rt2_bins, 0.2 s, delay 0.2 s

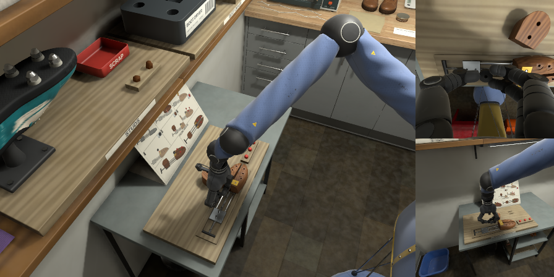R 796 64 99, 1 1 -100, -7 -100 -1, 16, tips 0 -21 158, 15 18 160, -15 18 160. Base. Camera 536 659 1150, 29 -60 -74, -91 -41 -3

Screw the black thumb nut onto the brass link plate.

0 123 107 131 128 129 193 253 128 128 128 128 128 128 128 128 128 128 128 128
